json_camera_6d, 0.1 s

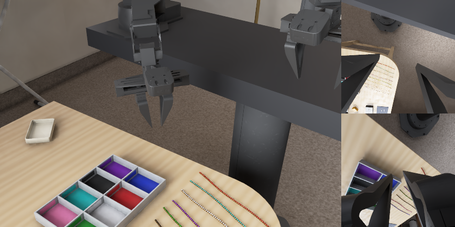R -31 18 775, 9 91 41, 97 -18 18, 20. L 267 -65 658, 3 84 54, 77 32 -55, 66. Camera 533, 0 -85 -53
{"right": {"position": [-0.031, 0.018, 0.775], "rotation": [-0.238, -0.378, 0.895, 0.967, -0.178, 0.182], "gripper": 0.020}, "left": {"position": [0.267, -0.065, 0.658], "rotation": [0.640, -0.430, 0.637, 0.768, 0.322, -0.554], "gripper": 0.066}}

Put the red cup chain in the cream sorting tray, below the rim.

{"right": {"position": [0.008, 0.048, 0.775], "rotation": [-0.390, -0.320, 0.863, 0.913, -0.253, 0.319], "gripper": 0.020}, "left": {"position": [0.267, -0.065, 0.657], "rotation": [0.640, -0.428, 0.638, 0.768, 0.323, -0.554], "gripper": 0.066}}
